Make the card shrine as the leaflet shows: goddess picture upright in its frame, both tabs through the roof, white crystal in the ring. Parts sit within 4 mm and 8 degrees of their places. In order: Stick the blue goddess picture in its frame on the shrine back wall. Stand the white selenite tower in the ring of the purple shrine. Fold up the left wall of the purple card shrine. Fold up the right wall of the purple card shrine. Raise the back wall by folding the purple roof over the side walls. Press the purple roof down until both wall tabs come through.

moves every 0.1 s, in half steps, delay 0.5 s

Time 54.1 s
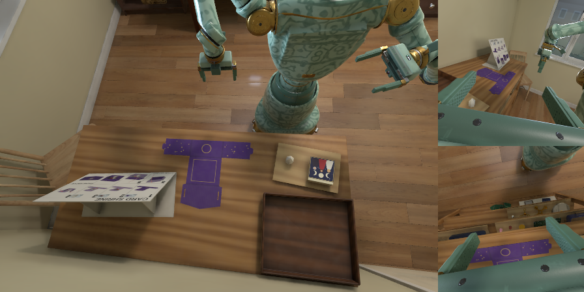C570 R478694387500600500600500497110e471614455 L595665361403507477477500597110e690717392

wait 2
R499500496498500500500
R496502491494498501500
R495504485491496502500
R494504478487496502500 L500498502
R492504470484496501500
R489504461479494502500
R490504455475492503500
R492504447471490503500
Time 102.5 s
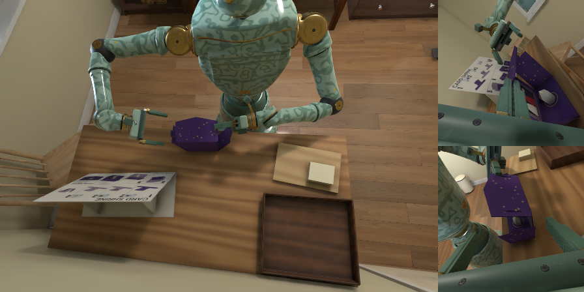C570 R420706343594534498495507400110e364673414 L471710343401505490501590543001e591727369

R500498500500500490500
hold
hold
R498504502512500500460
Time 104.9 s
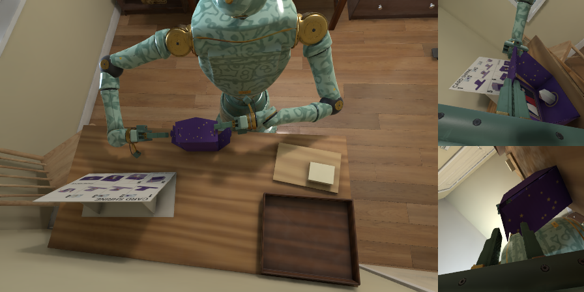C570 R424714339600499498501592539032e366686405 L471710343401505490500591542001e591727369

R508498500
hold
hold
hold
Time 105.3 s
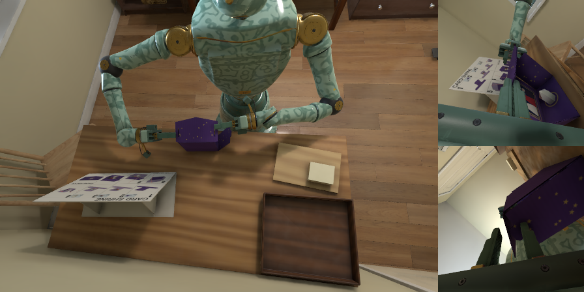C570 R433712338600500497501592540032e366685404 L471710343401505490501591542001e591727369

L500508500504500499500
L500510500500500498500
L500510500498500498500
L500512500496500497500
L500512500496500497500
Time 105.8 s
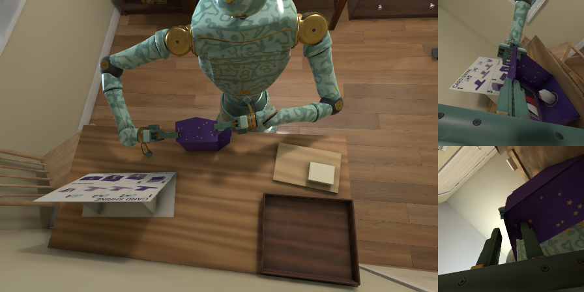C570 R434712338600500497502592540032e366685404 L471710343401505490500591542001e591727369

L500512500496500497500
L500500498502500498500
hold
L498502498
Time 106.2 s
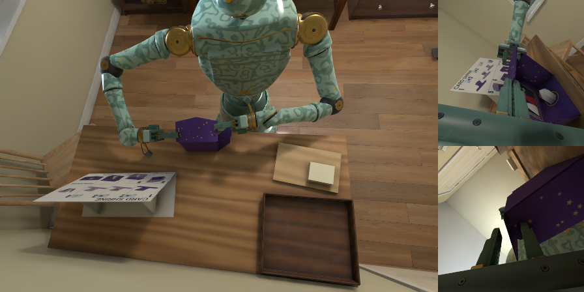C570 R434712338600500497502592540032e366685404 L471711344401504490500593538001e592727369

hold
hold
hold
L500504498
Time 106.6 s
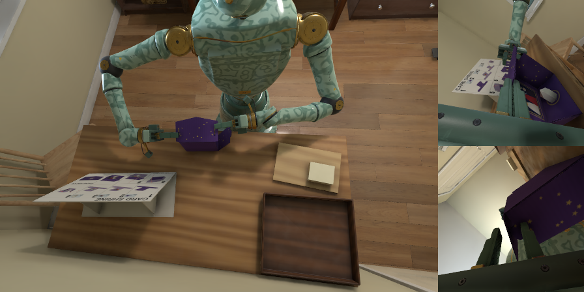C570 R433712337600500497502592540032e366685404 L471710343401504490500593538001e592727369

L500504498498500498500
R502500500
R504500501
R504500501
R504498501 L500504500500500500500
hold
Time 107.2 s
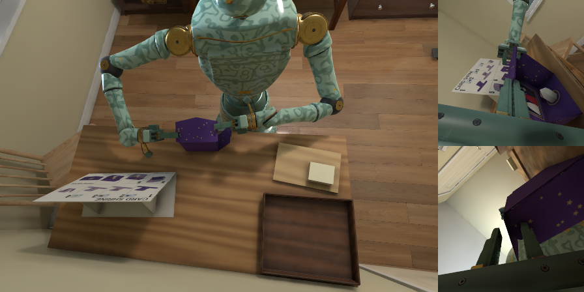C570 R434712338600500497502592540032e366685404 L471711343401505490501593537001e592726369

hold
hold
R500500500 L500504500500500498500
R498500500 L500504500498500498500
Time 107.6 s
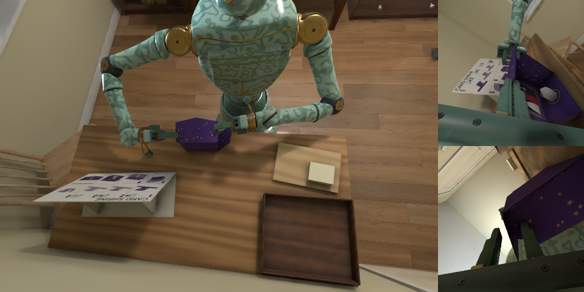C570 R434712338600500497502592540032e366685404 L471711343401505490501593536001e592726369

L500506500496500499500
L500506500494500499500
hold
hold
L500508498
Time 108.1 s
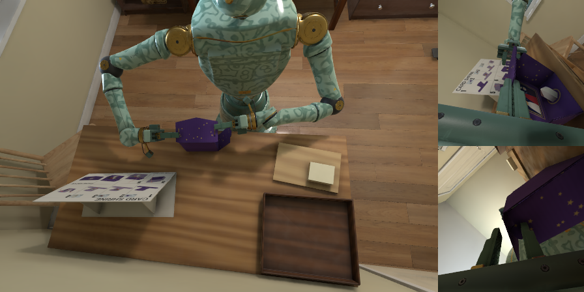C570 R434712338600500497501592540032e366685404 L471711343401504490501594535001e592726369

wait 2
L500504498507500497500
L501502496515500497500
R498500502 L498500498519500496500
R496498501 L500500500521502496500
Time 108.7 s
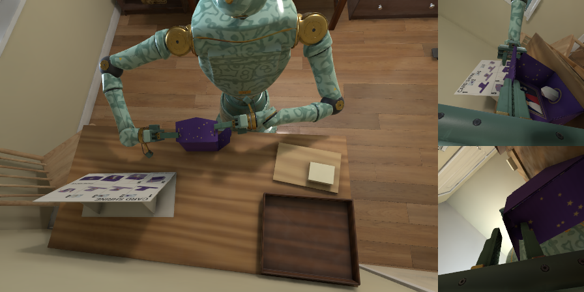C570 R434712338600500497502592540032e366685404 L471711344401504490500595533001e592726369

R496500501 L500502500
R496500499
hold
R498498500
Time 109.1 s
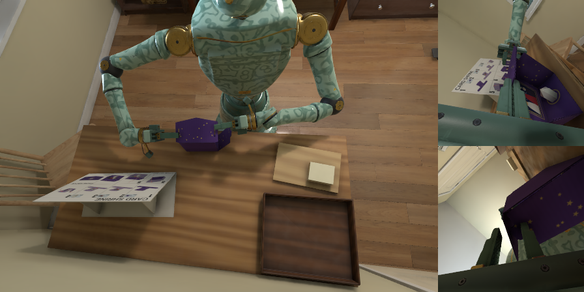C570 R434712338600500497502592540032e366685404 L471710343401505490501592540001e591727369

hold
hold
hold
hold
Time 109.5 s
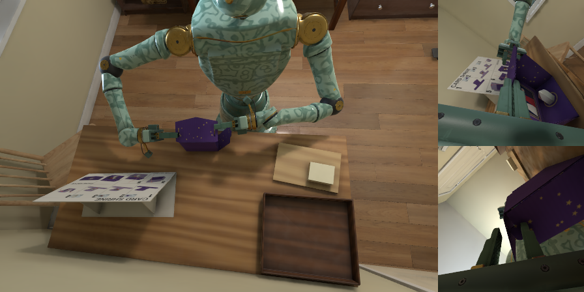C570 R433712338600500497502592540032e366685404 L471710343401506491502590544001e591726368

L500508500502500498500
L500508500500500498500
L500510500496500497500
L500512500494500499500
L500510500494500499500
L500510502494500497500
L500510500494500497500
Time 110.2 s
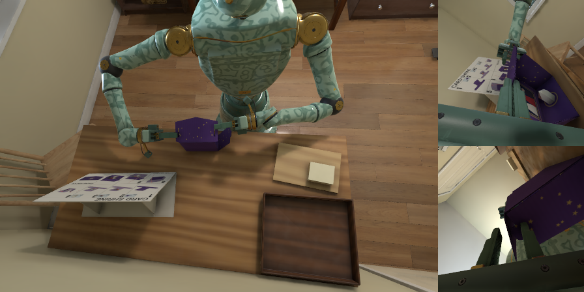C570 R433712338600500497502592540032e366685404 L471710343401506491501591542001e591726369

L500510500496500497500
hold
hold
hold
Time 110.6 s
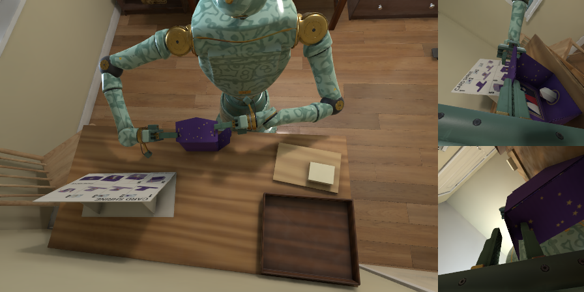C570 R433712338600500497502592540032e366685404 L471711344401505491501593536001e592726369

R500498500490500500468
R498498500479500502500
R498498500484500501500
hold
R500498500
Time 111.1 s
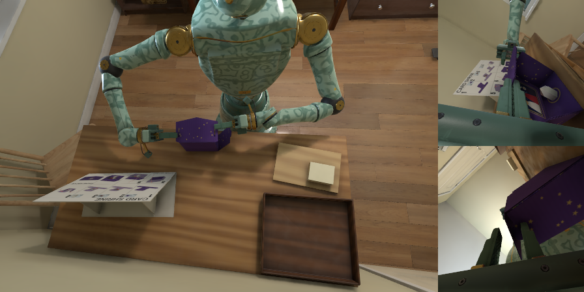C570 R433712338600500497502592540032e366685404 L471712344401504491501595532001e592726369

hold
hold
L500500500500500500500
hold
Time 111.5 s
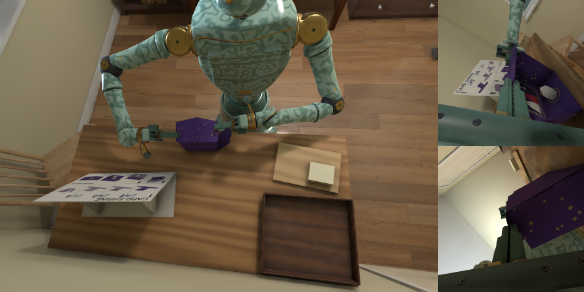C570 R433712338600500497501595530001e366685404 L471712344401504490501595532001e592726369

hold
hold
L500500500500500500500
hold
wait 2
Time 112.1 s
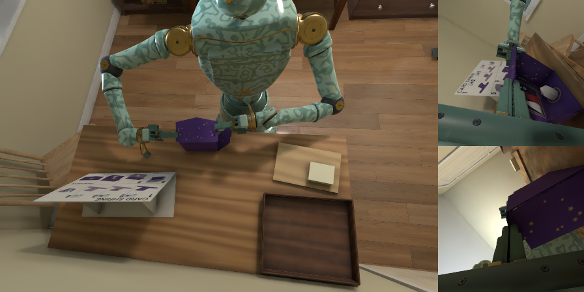C570 R433712337600500497501595530001e366685404 L471711344401503490500595532001e592726369

L500500500500500500521
L500504500502500498500
L502506500505500497500
hold
L506500501
L522498502502500498500
L540498502507500497500
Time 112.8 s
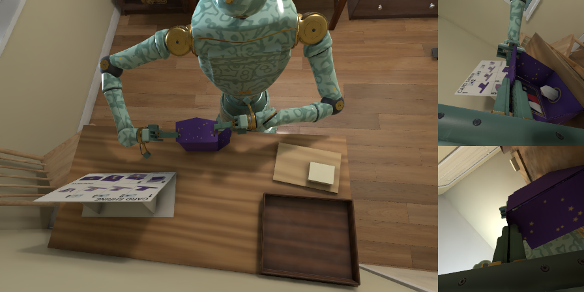C570 R433712337600500497501595530001e366685404 L471712343401504490501594533022e592726369

L554496496525500495500
L557496489547502491500
R500498500506500501500 L552494484564504486500
R500498500514500501500 L547496481573502482500
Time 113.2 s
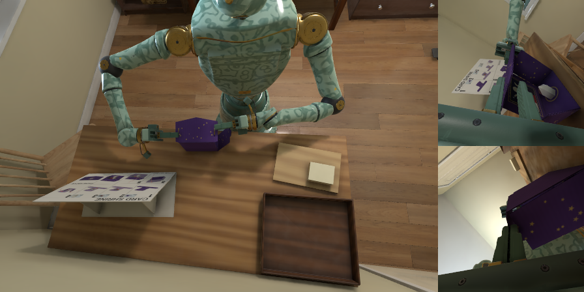C570 R433712337600500497501595530001e366685404 L473712344401506490502594534022e594726370

R500498500516500499500 L546500482574498478500
R500498500514502501500 L547506487570492473500
L550520493566484466500
R500500500502500500500 L549536499559478458500
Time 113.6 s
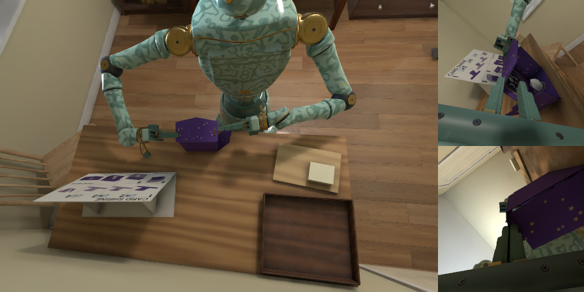C570 R433712337600500497501594533001e366685404 L486712341402517496510573567022e604719370

L530552502551476457500
L506562503540478461500
L475562503525486468500
L452548505511492474500
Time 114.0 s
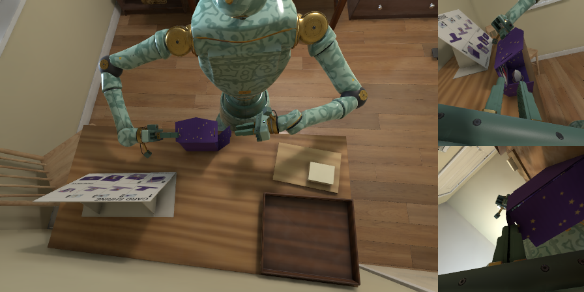C570 R433711337600500497501591541001e366685405 L495714338407536502515533593022e609710367

L444520503503496476500
L442494503499500475500
L444480503498500479500
L449478502499500485500
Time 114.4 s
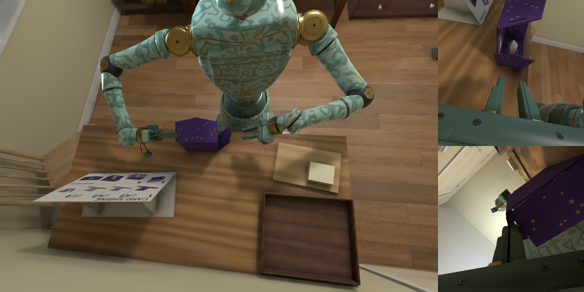C570 R433711337600500497502591541001e366685404 L495728339421561504504499600022e607705362

L459482502
L471488503
L487494502
L498496502498500500500
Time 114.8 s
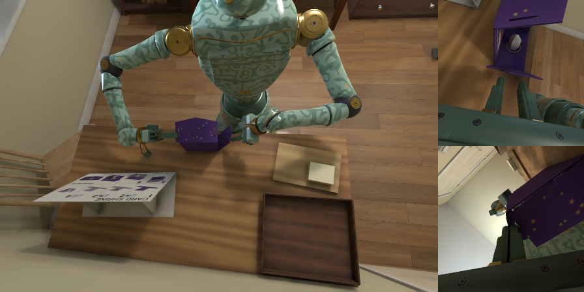C570 R433711337600500497502591541001e366685404 L482727340432573504503498600022e591700351

hold
hold
R500500502 L494500501
L488500500
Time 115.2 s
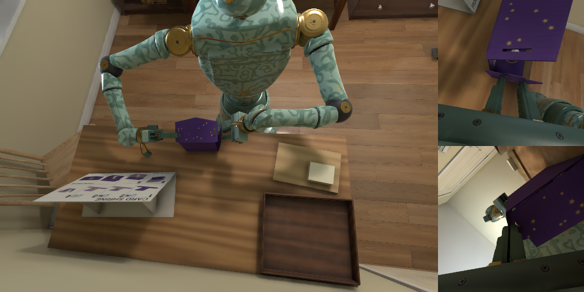C570 R433711337600500497502591541001e366685404 L477725340433574504503498600022e584697347

R500500502 L482500501
R499500504 L479498502
L485498501
L491500502
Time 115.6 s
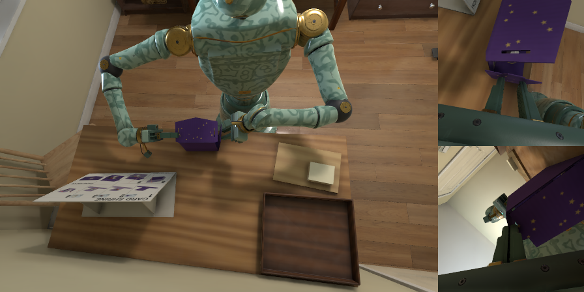C570 R433711337600500497502591541001e366685405 L477725340433575503503499600022e584697347

R500500500 L496500501
hold
hold
hold
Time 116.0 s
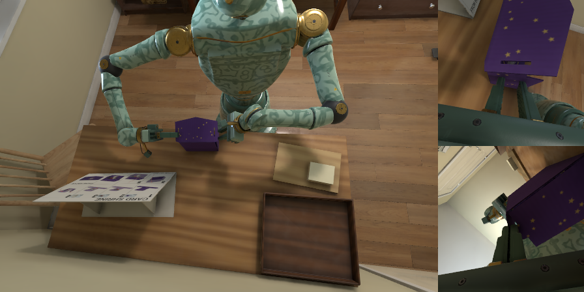C570 R433711338600500497502591541001e366685405 L473725340433575503503499600022e580697346

R500502502490500500500
R499506504477500502500
R501506504473500501500
R502506502473500501500
R500506502473500501500
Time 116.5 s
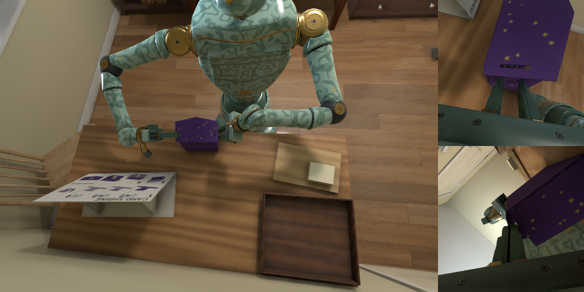C570 R433711338600500497502591541001e366685405 L473725340433574503503499600022e580697346

R500508502473500503500
R500508502473500503500
R500506502473500501500
R502506500475500501500
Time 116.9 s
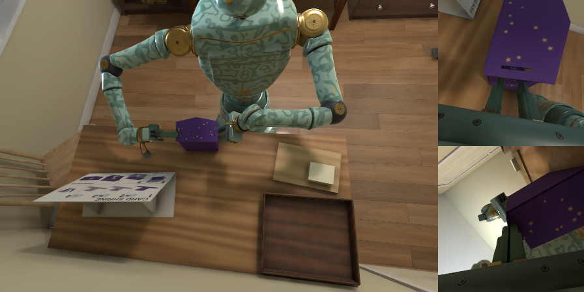C570 R433713338600499497501597524001e366685405 L473725340433574503503499600022e580697346

R502506500475500501500
R500504500484500501500
R500504500
R500500500504500501500
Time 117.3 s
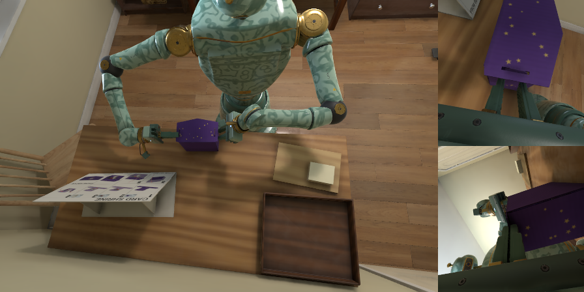C570 R433714338600500497500600501001e366686405 L473725340433574503503499600022e580697346

hold
hold
hold
hold
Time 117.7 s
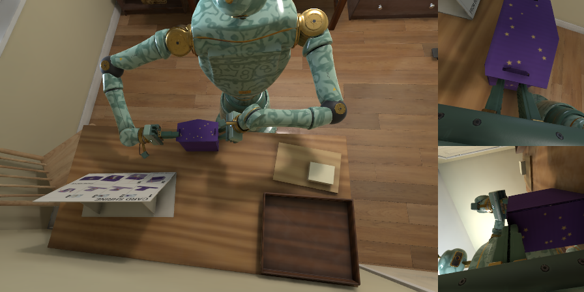C570 R433715339600499497500600493001e366686405 L473725340433574503503499600022e580697346

R500500500498500500500
R500500500498500500540 L502498500500500500528
R500500500498500500540 L506498501
R498500500498500500540 L518498499
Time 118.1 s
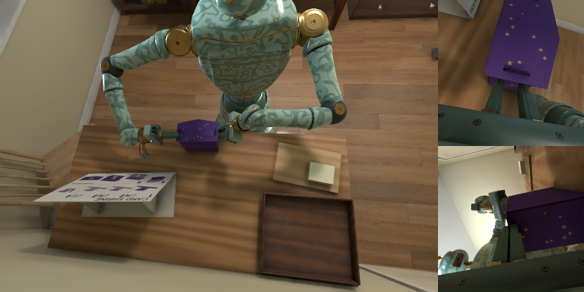C570 R433715338600500497500600495001e366686405 L473725340433574503503499600022e580697346

R492498500500500500516 L537496499
R475498501 L557486501
R456498504 L571472503
R442488505 L578456505
R431474507 L580438507
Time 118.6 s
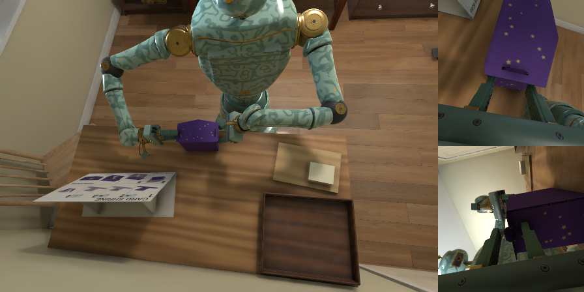C570 R432715338600499497501600494043e366686405 L474725340433575503503499600050e581697347

R425456510 L569438509
R426440512 L547452509
R439442511 L527470505
R456456508
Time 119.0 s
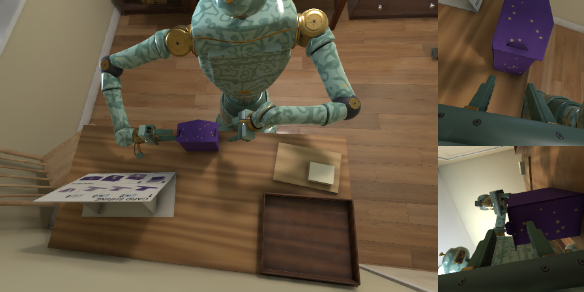C570 R422713339600499497501600495050e366685406 L491717340433574503503499600050e595694350

R476474506
R491488502
R498496502
hold
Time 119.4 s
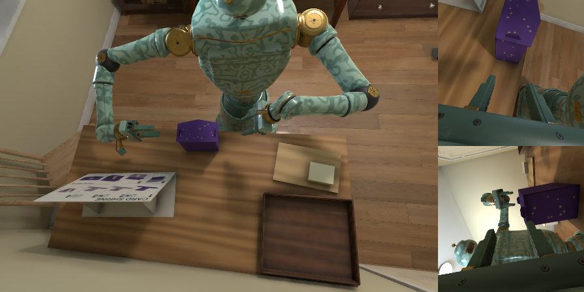C570 R408702341600500497500600495050e365679410 L500709342433575503503499600050e604688354

hold
hold
hold
hold
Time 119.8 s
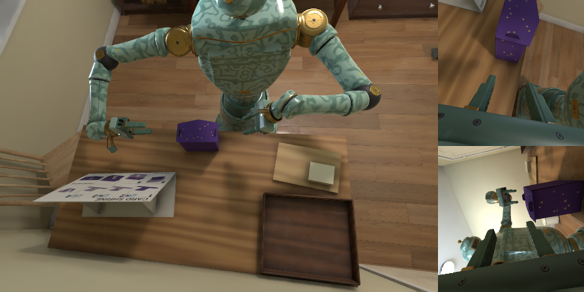C570 R405700342600499497500600495050e365678410 L500709342434575503503499600050e604688354

hold
hold
hold
hold
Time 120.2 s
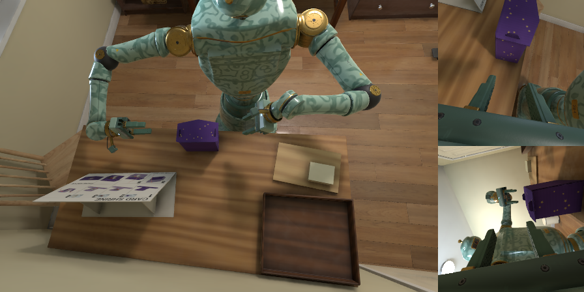C570 R405700342600499497501600495050e365678410 L500709341434575503503499600050e604688354

hold
hold
hold
hold
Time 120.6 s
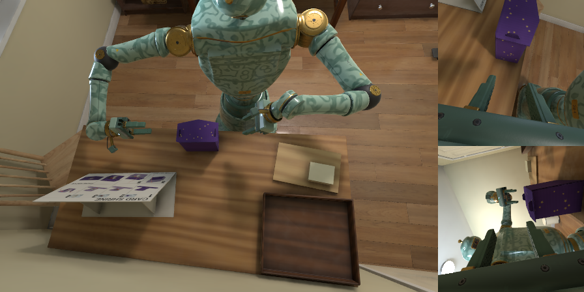C570 R405700342600499497501600495050e365678410 L500709341434575503503499600050e604688354

done
